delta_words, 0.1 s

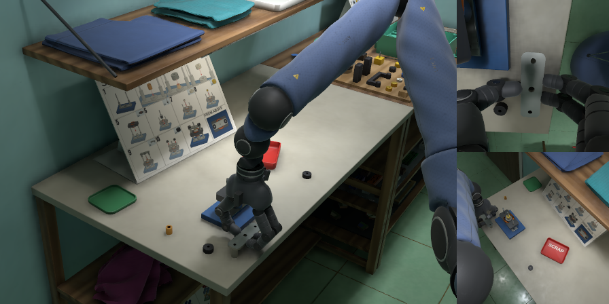R 69 880 1105, 0 100 -1, 82 0 -58, 27, tips 0 -27 158, 15 22 160, -15 22 160. Base. Camera 904, 2 50 86, 100 -3 0

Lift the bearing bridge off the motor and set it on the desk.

R right 1 away 1 tipaway 0 open 2t500498500i500502500m500501500 B500500500
